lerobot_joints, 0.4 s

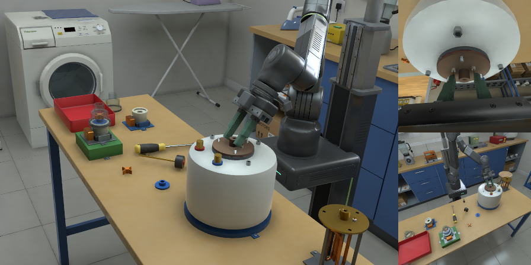R joints -48 18 104 -41 37 71, 485 267 220, 58 6 -81, -10 99 0, 36. Torso joints 374. Camera 1012 1150 698, -40 -82 -42, -91 42 5
{"j1.pos": -47.9, "j2.pos": 17.7, "j3.pos": 104.4, "j4.pos": -40.7, "j5.pos": 36.7, "j6.pos": 70.8, "grip.pos": 33, "t1.pos": 373.6}

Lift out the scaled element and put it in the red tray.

{"j1.pos": -48.0, "j2.pos": 17.6, "j3.pos": 104.5, "j4.pos": -41.0, "j5.pos": 36.8, "j6.pos": 70.9, "grip.pos": 0, "t1.pos": 373.6}
